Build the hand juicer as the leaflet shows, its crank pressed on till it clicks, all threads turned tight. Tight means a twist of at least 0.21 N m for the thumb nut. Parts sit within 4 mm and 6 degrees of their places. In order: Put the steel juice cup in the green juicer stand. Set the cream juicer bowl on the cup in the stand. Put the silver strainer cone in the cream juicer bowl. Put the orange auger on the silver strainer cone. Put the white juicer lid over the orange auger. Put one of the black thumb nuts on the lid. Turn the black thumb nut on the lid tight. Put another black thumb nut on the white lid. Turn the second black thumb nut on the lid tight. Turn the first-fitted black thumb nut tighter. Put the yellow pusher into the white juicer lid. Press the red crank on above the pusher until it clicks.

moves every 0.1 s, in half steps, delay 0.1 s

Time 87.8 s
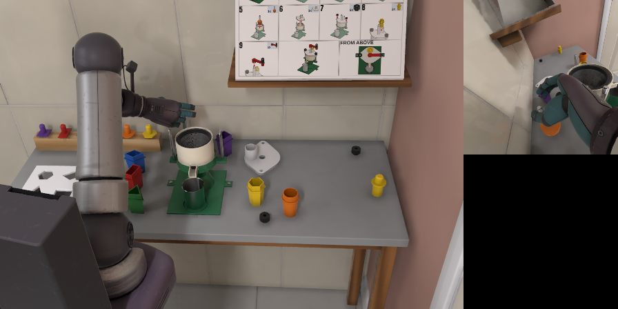C538 R453698561537557573589500455033t515523624i524571625m506571625r490540566l478539560e428610475

R497564500t500504500i500495500m500495500
R499550499t500504500i500495500m500495500
R500530497500498500500t500504500i500495500m500495500
Rt500504500i500495500m500495500
Rt500504500i500495500m500495500
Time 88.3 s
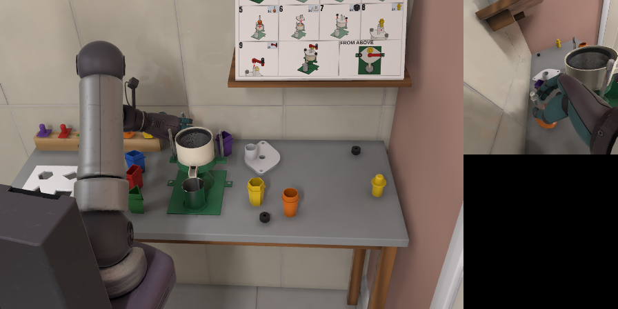C538 R452708561537557573589500455022t515528624i524564625m506565625r490540566l478539560e427615479

Rt500504500i500495500m500495500
Rt500504500i500494500m500495500
Rt500502500i500499500m500495500
Rt500505499i499497499m500498499
R501500499t501514495i498494497m500495497r500500497l501500498
